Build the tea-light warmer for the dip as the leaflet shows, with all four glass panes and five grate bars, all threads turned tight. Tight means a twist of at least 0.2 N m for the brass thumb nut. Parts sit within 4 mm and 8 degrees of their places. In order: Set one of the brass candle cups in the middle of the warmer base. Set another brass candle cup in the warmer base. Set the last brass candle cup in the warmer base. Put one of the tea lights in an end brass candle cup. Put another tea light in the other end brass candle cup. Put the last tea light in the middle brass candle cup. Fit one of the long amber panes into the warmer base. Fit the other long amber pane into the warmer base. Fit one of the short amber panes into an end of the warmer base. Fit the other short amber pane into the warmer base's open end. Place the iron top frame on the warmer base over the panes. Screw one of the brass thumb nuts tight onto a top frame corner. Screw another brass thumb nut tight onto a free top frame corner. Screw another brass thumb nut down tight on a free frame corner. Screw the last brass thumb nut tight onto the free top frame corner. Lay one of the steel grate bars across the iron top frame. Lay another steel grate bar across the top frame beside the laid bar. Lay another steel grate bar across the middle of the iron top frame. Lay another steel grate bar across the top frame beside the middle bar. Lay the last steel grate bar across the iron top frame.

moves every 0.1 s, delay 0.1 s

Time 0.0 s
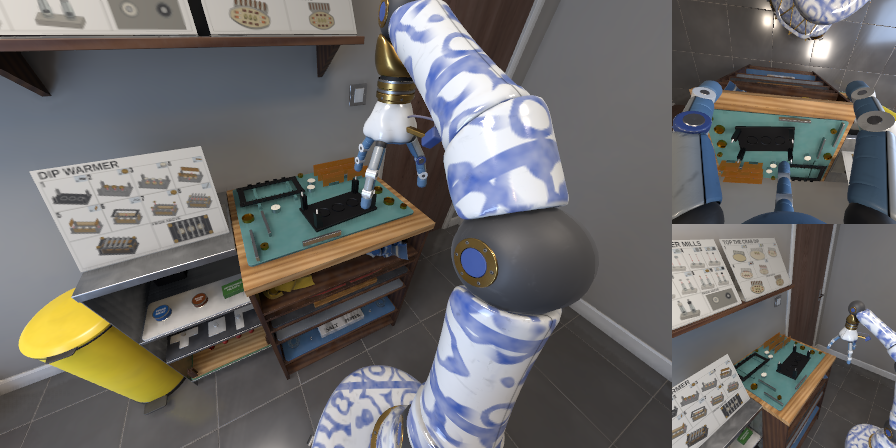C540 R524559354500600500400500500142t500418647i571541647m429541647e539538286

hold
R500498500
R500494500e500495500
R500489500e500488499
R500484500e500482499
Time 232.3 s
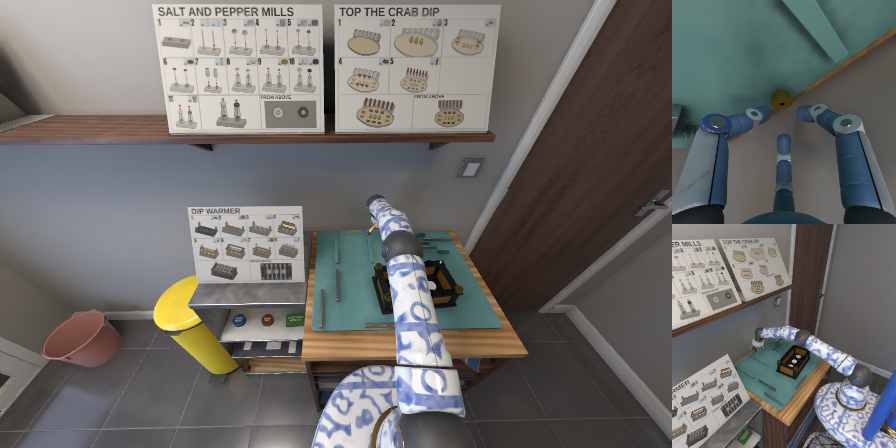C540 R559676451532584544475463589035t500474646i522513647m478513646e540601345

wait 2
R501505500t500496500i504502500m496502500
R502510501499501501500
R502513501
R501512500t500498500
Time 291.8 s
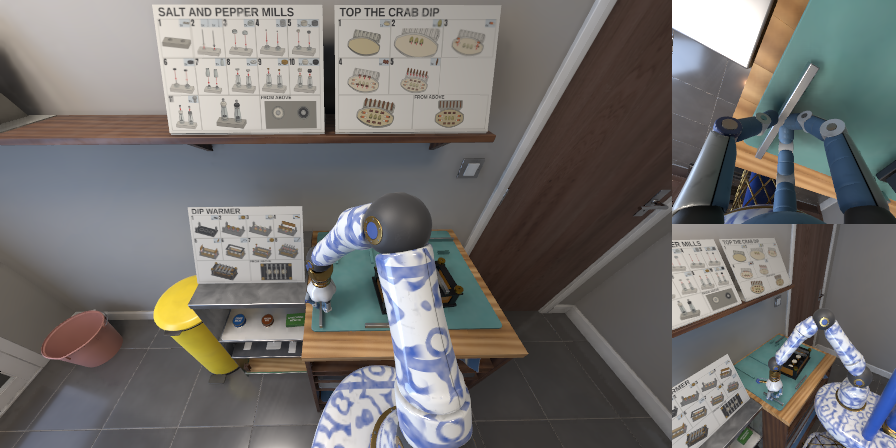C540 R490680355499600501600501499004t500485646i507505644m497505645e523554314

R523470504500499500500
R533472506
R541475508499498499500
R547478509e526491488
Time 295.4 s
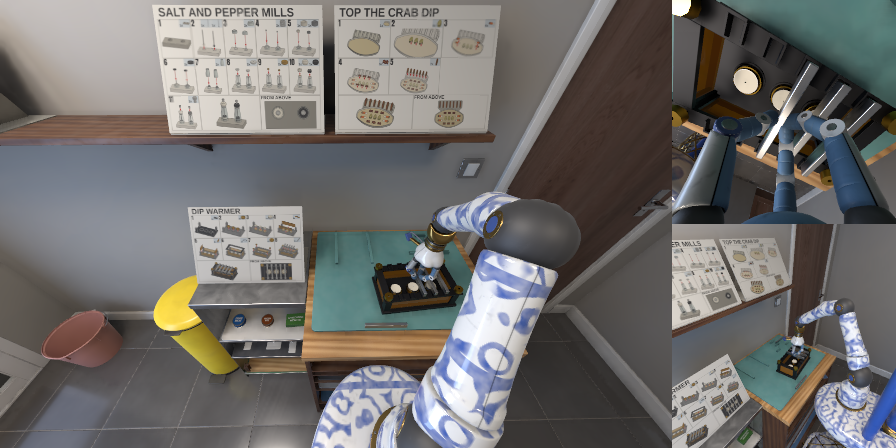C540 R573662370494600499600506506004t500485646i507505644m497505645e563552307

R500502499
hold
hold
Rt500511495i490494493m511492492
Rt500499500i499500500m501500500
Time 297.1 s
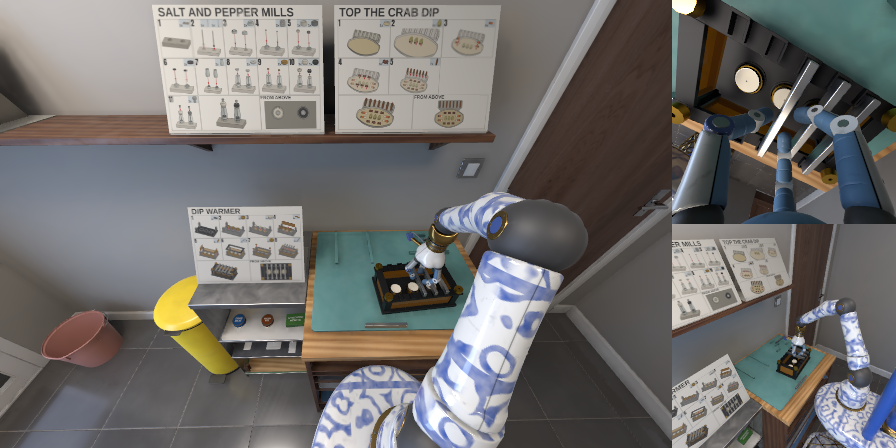C540 R573658370493600501599507507029t500478646i519511646m480512647e562549303

R488482487501483499500
R487487486501481499500
R486492487501481499500t500499500
R486495487500481499500
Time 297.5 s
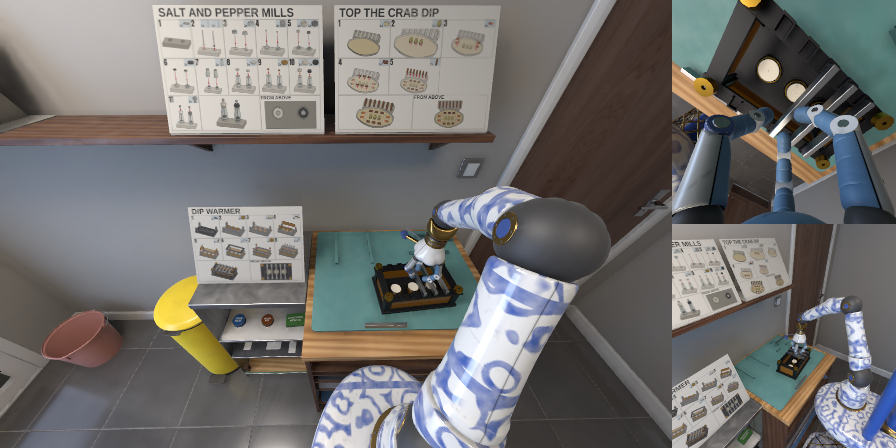C540 R569652365495600501596505528029t500478646i519511646m480512647e559545298

R486496486500481499500
R486497486500481500500
R486499486500481500500
R486499486501481499500
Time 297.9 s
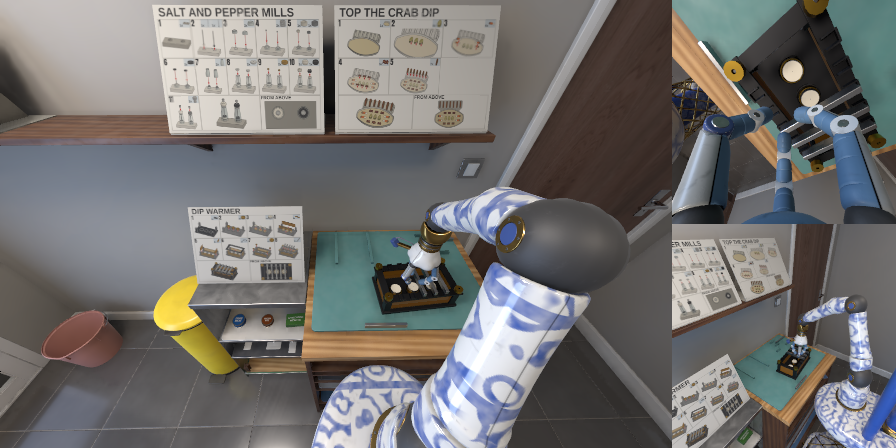C540 R562650359496600501582503557029t500477646i519511646m480512647e555542291

R487500486501481499500
R486501486500481499500
R486502487500481499500
R486503487500481500500
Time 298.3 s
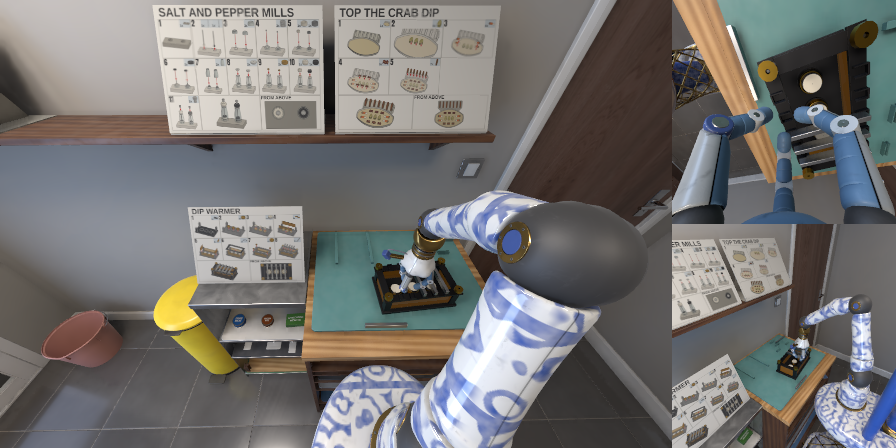C540 R557650354497600501566501575029t500477646i519511646m480512647e552540288

R486504486500481500500
R487506486500481499500e498498493
R487509486500481499500
R486512486500481499500
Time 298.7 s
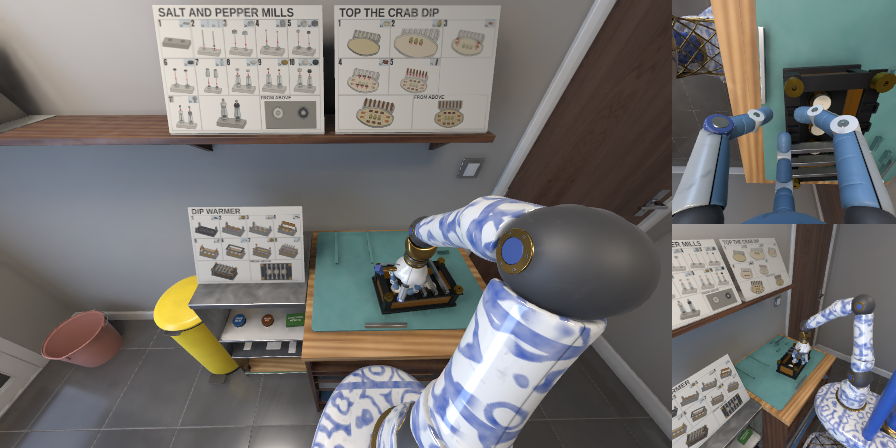C540 R550653347499600501539500592029t500477646i519511646m480512647e550538284

R486516487500481499500
R486521487500481499500
R488530488500483500500
R490540490500486500500
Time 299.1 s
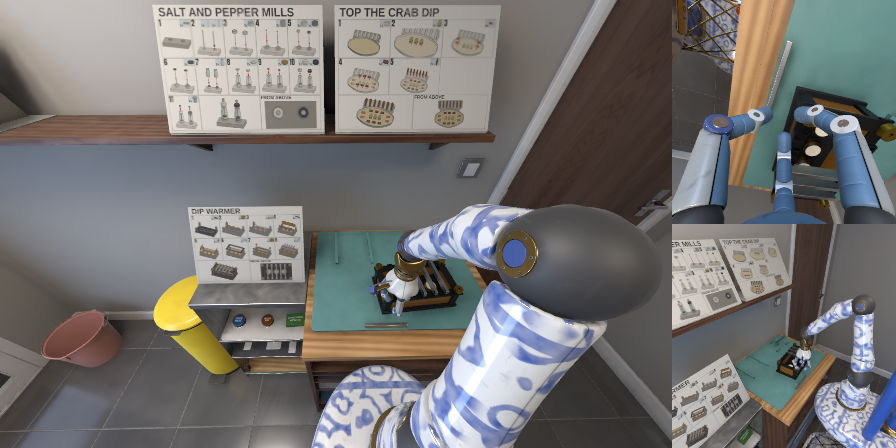C540 R545659342500600500515500599029t500477646i519511646m480512647e549538285

R493540493500490500500
R496533496
R498521498
hold
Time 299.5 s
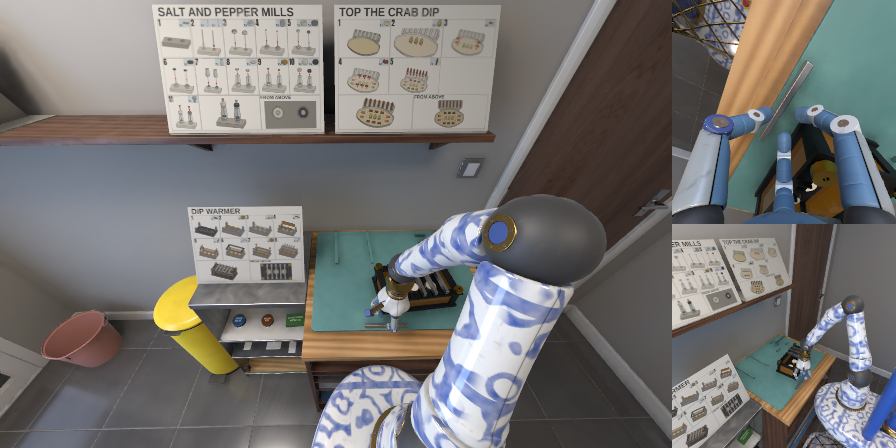C540 R542675339500600500500500600029t500477646i519511646m480512647e554544297

hold
hold
R502504500
R503509501499500500500
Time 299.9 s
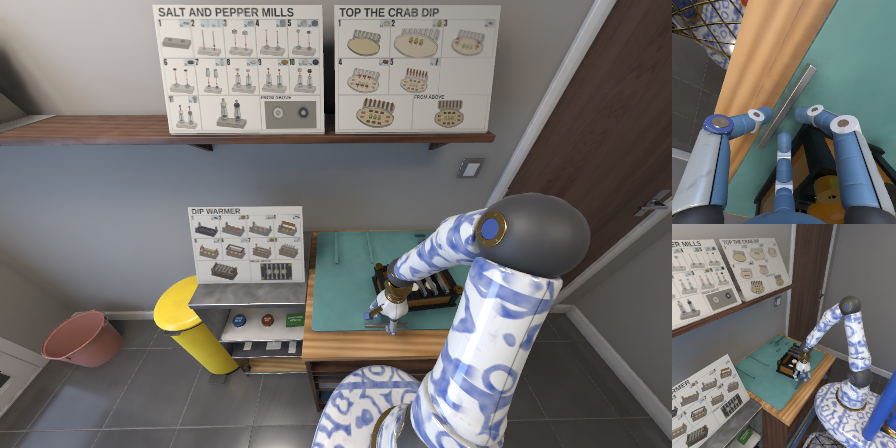C540 R542677339500600501500499600029t500477646i519511646m480512647e554544299

R502511501
R500509501
R500506500
hold
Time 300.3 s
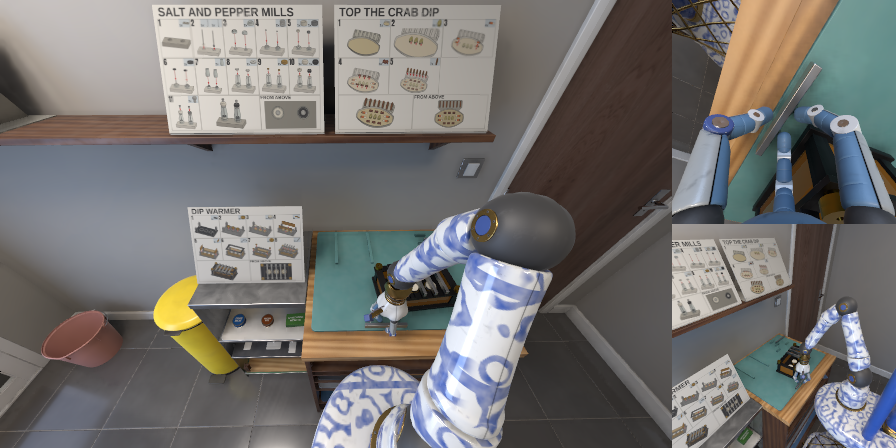C540 R542681339500600500500500600029t500477646i519511646m480512647e555547303

hold
hold
Rt500504500i496498500m504497500
hold
Rt500504500i496498500m504497500
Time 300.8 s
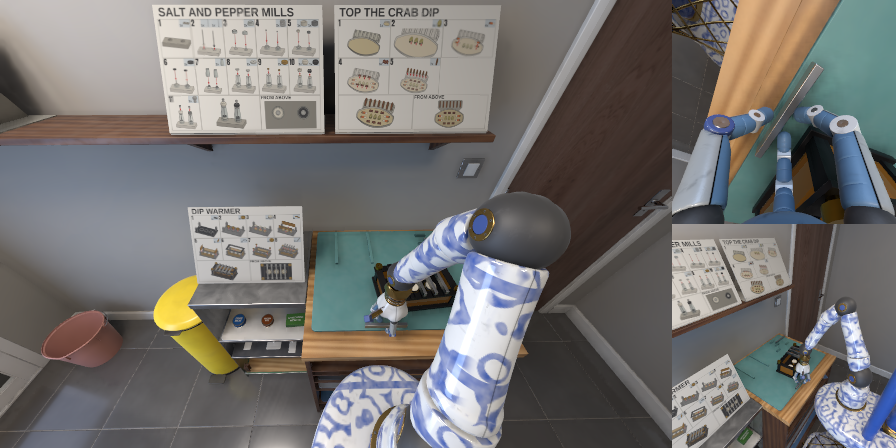C540 R542682339500600500500500600024t500480646i517510646m483510647e554547303

Rt500504500i496498500m505497500
Rt500504500i496498500m505498500
Rt500504500i496498500m505497500
Rt500504501i496497500m505497500
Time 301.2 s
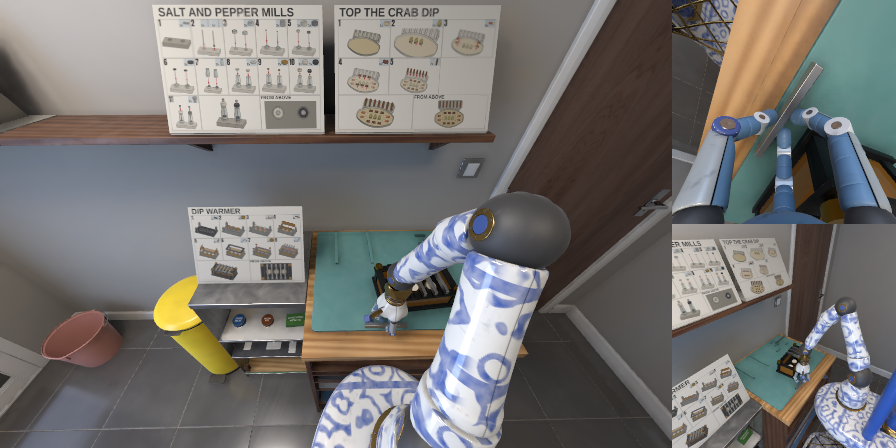C540 R542682339500600500500500600016t500483646i514508647m487508647e554547303

Rt500499500i500499500m505496499
Ri501500500m506496499
Rm506495499
Rm506496499
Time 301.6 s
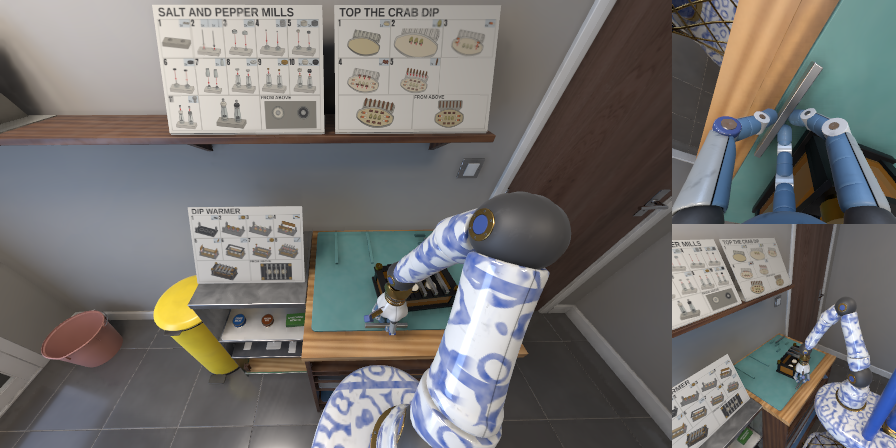C540 R542682339500600500500500600013t500482647i513508647m491506647e554547303

Rt500504499i495497498m505496497
Rt500513494i485491491m514491489
Rt500520490i476486484m522486482
Rt500521488i477486483m522484480
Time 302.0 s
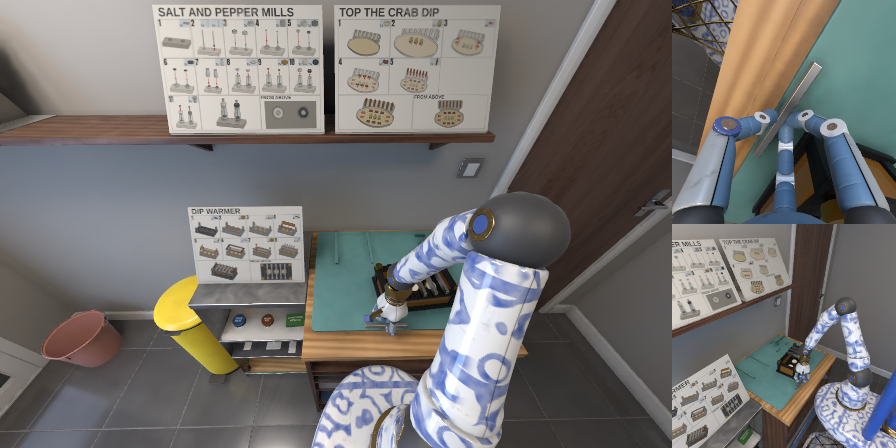C540 R542682339500600500500500600005t500484646i508505645m496505645e554547303

R500499500t500521488
R500493500
R500483500
R501474501500502500500
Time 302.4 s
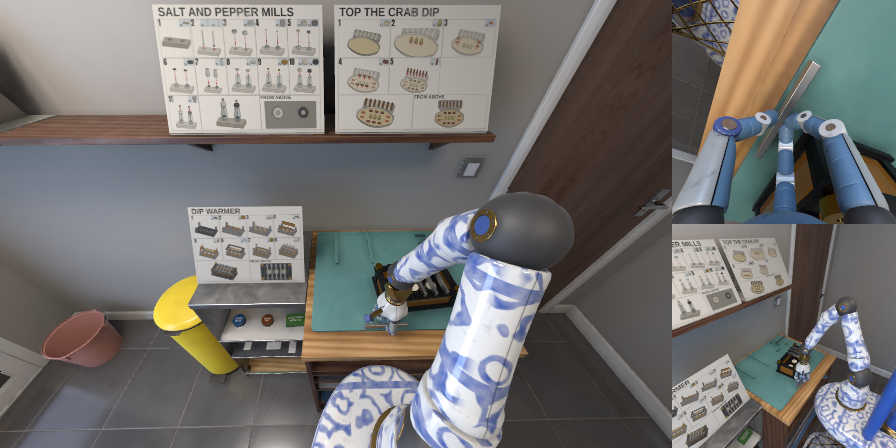C540 R542680339500600500500500600004t500484646i507505644m497505645e554547302

R502467503500504500500
R504462506500508500500
R506460509500512500500
R508464512500515500500
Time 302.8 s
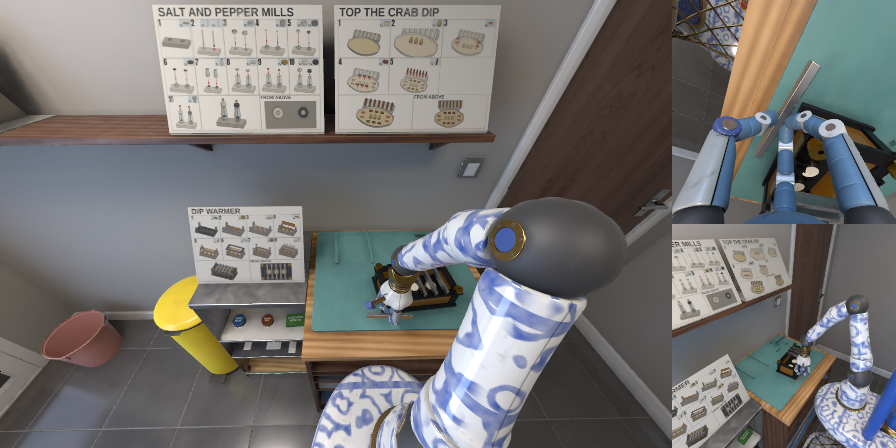C540 R544665341500600500509500600004t500485646i507505644m497505645e552541291

R509470514500518500500
R510476515500519500500
R510481515501519500500
R510485514501519501500
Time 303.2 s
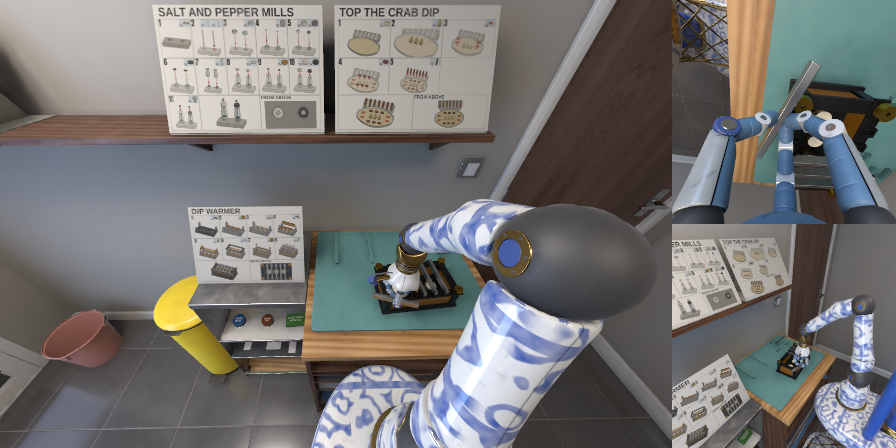C540 R548653347500600501538499593004t500485646i507505644m497505645e548538284

R510488514501519501500
R510490514500520500500
R510491515500520500500
R510492514501519500500e507503506
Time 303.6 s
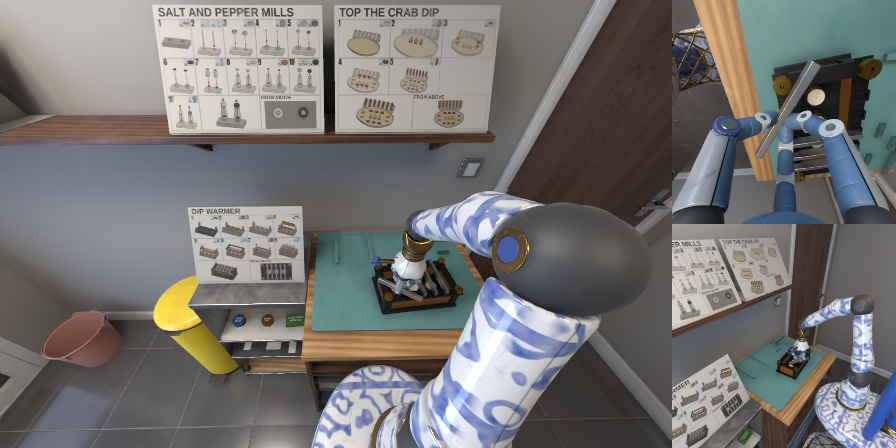C540 R552648353500600501563499578004t500485646i507505644m497505645e549539286

R510494514501519500500
R511495514501519500500
R510495514501519501500
R510496514501519501500
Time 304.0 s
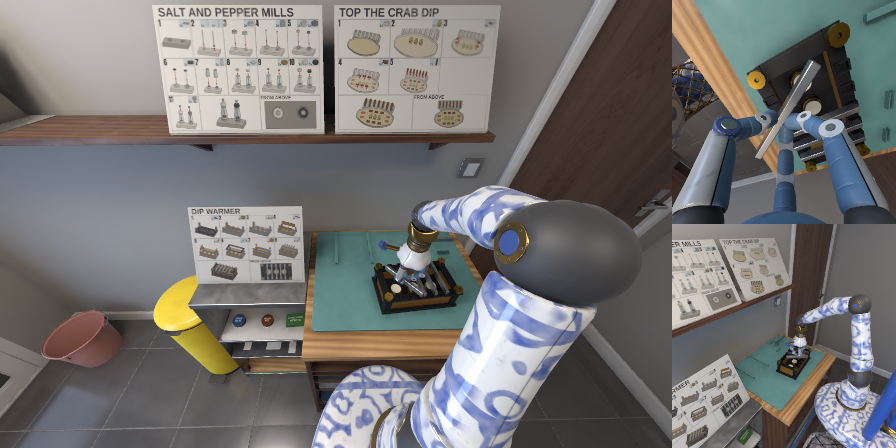C540 R556646359500600502580499560004t500485646i507505644m497505645e552540288

R510498514501519500500
R509501514501519500500t500520489
R510503514501520501500
R510507514501519501500
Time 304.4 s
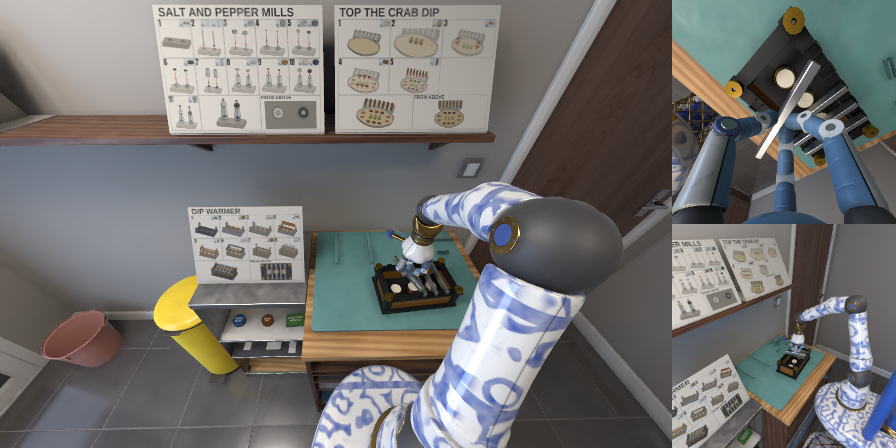C540 R560646365500600503594499535004t500485646i507505644m497505645e554542292

R510515513500518500500
R507520510500514500500
R504522506501508500500
R501516502501503500500
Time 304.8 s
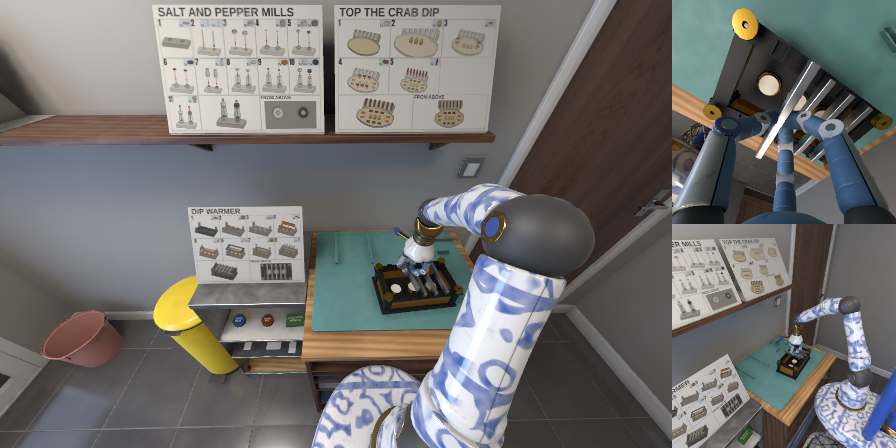C540 R564653370500600503599500513004t500485646i507505644m497505645e556546299

R500507500
R500501499
hold
hold
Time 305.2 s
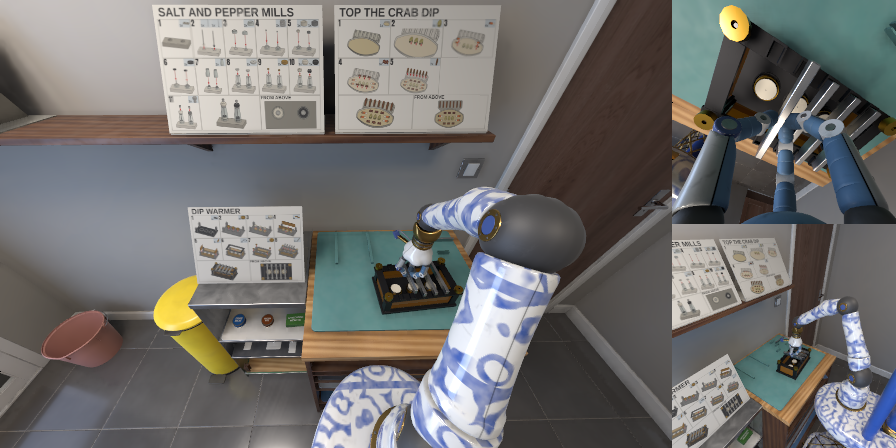C540 R564657370500600504599500511004t500485646i507505644m497505645e557547302

R500503499500502504500
R501507499500504507500
R501508499500503505500
R500506500
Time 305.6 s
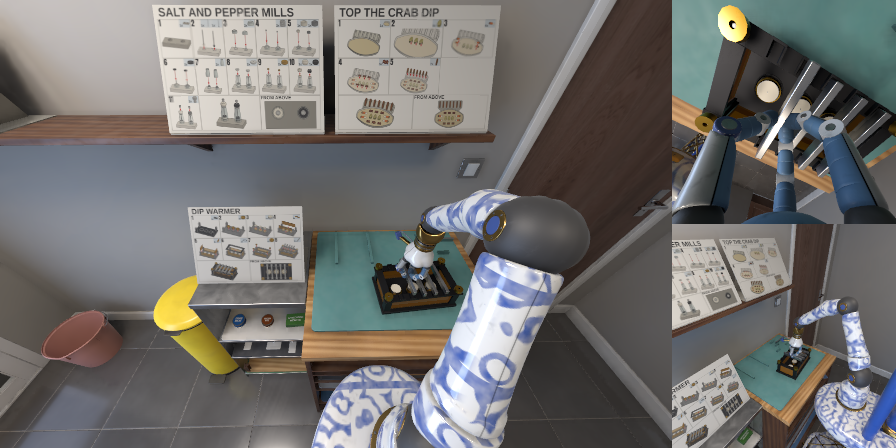C540 R564659370494600504600506508004t500485646i507505644m497505645e559548302

R499504499501500500500
R500503498
R501501497
R501501497
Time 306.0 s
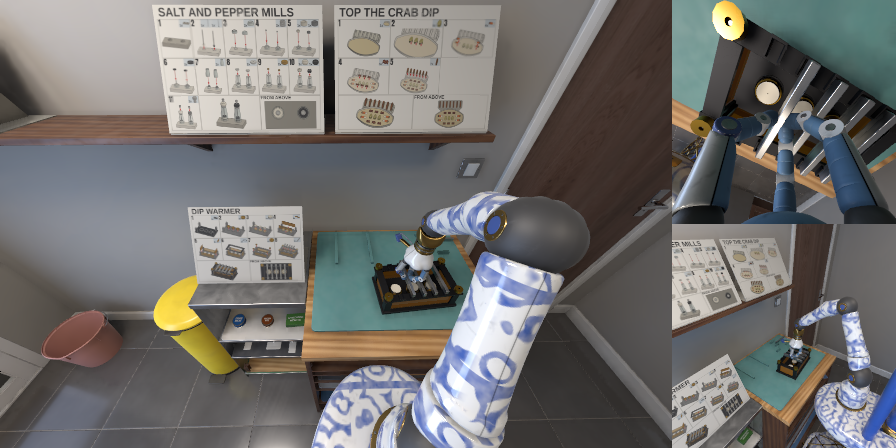C540 R564661369494600505600506508004t500485646i507505644m497505645e560548303

R500501498498500500500
R500502500496500500500
R500503502496500500500
R500502501497500500500
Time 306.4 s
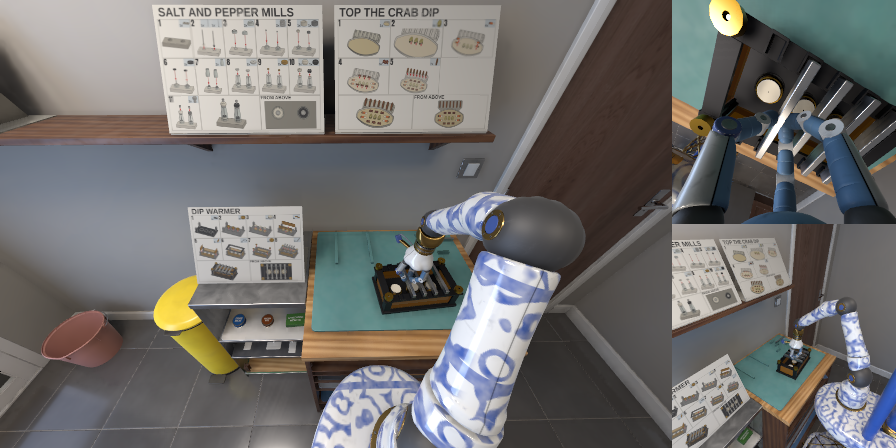C540 R564662368494600501600506507004t500485646i507505644m497505645e560549304

R500501501
hold
hold
Rt500511495i489493493m512492492
Rt500501500i499500500m501500500
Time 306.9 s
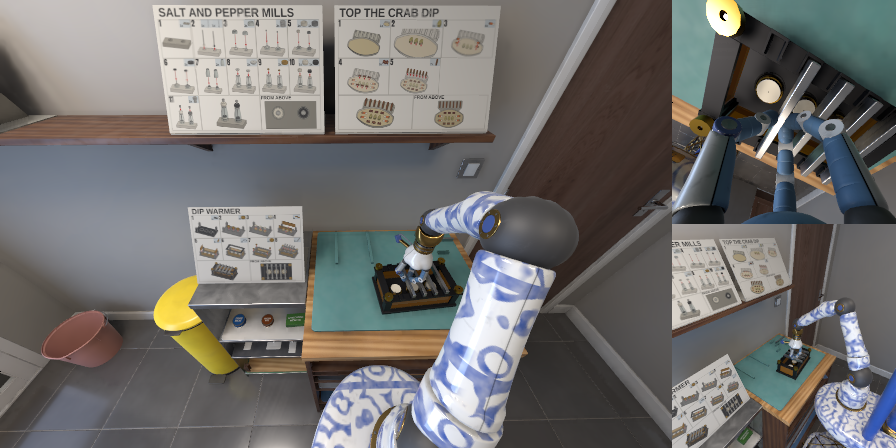C540 R564662369494600499600506507003t500484646i507505644m497505645e560550306

Rt500499500i501500500m499500500
Rt500499500i501501500m499501500
Rt500498499i501501499m498501499
Rt500498499i502501499m498501499
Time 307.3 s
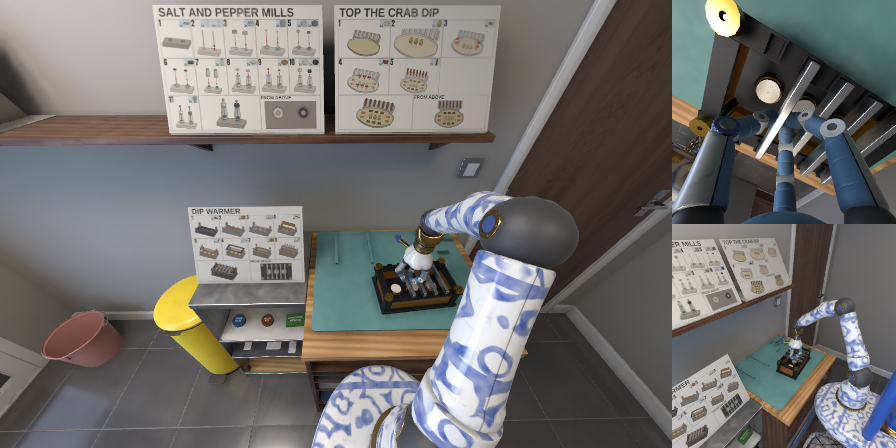C540 R564662369494600499600506507008t500482647i509506645m495506646e560550305

Rt500494499i506503500m491504500
Rt500495500i507503501m488505501
Rt500498501i507503502m489503502
Rt500502501
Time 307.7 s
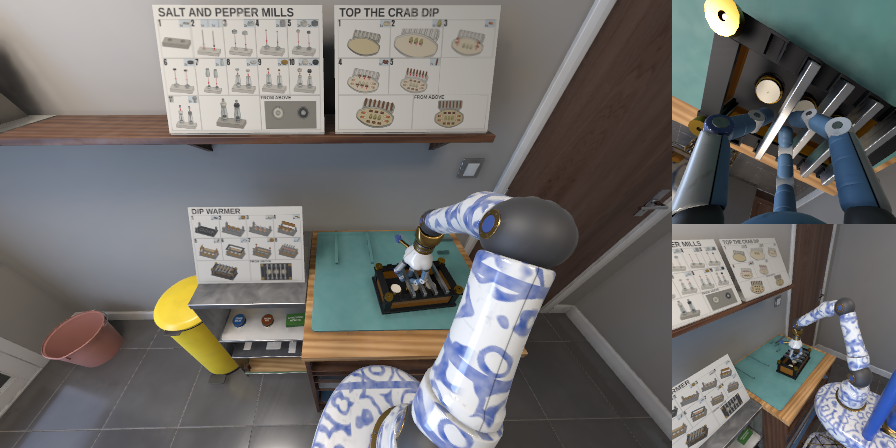C540 R564662369494600499600506507019t500477646i514508645m488509645e560550305

R500495500
R500488500i501501501
R500477500e498493489
R500467500e496491485
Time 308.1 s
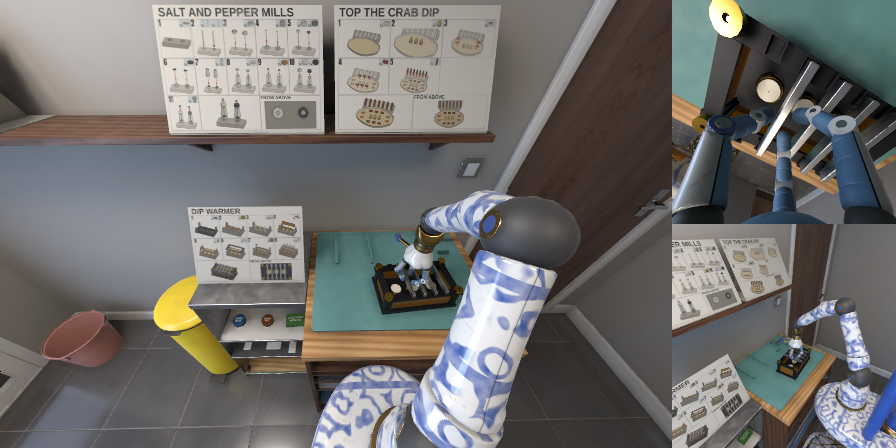C540 R564659369494600499600506507025t500479647i518510646m482510647e560549303

R500466500e494491486
R500473500e495493490
R500483500
hold
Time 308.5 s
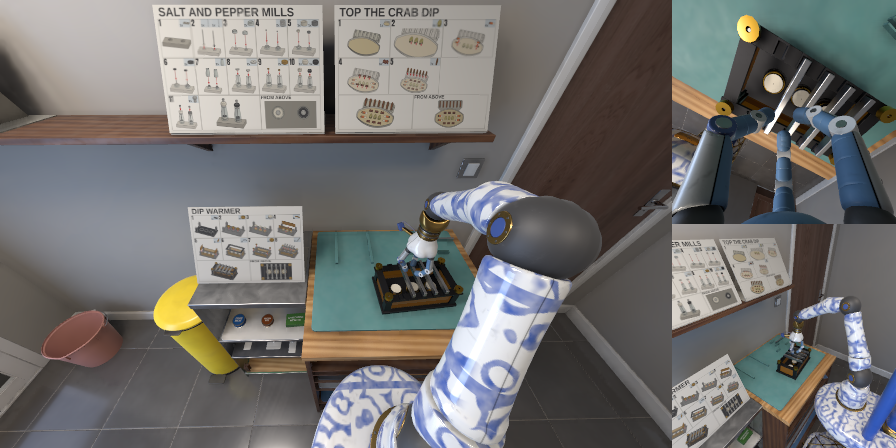C540 R564647369494600500600506507025t500479647i518510647m482510647e558546299

hold
R500500500
hold
B500497500
B500490500
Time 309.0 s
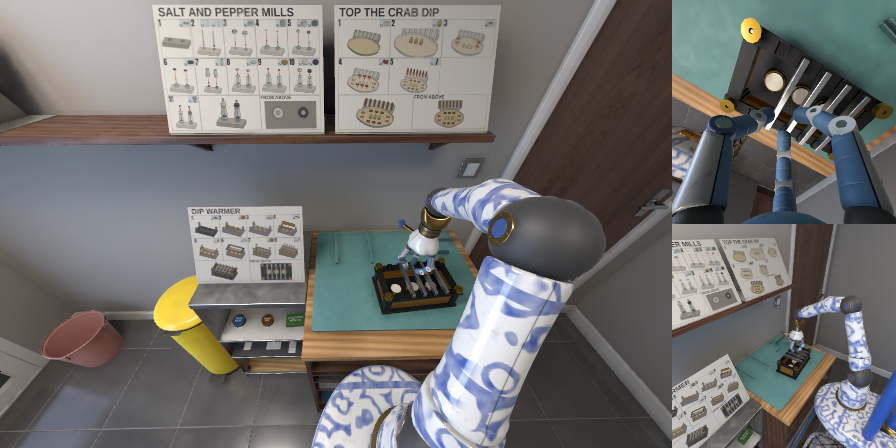C540 R564646369494600499600506507025t500479647i518510647m482510647e558545298

B500479500
B500469500
B500460500
B500454500
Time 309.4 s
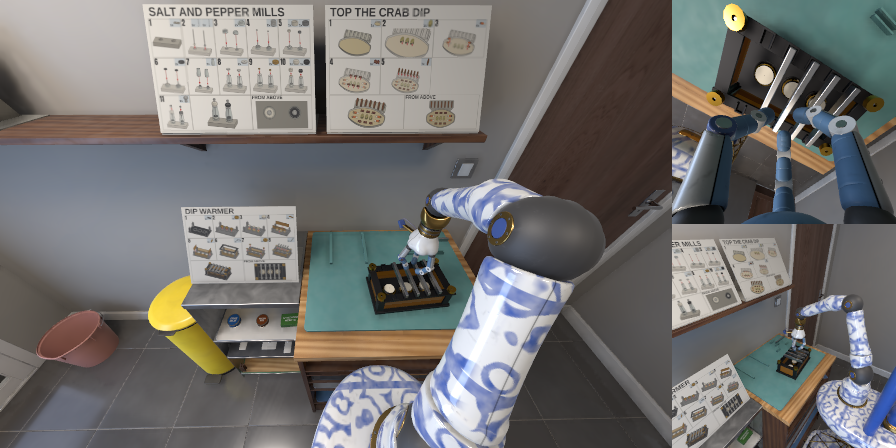C540 R564646369494600499600506507025t500479647i518510647m482510647e558545298

B500450500
B500449499
B500449499
B499455500
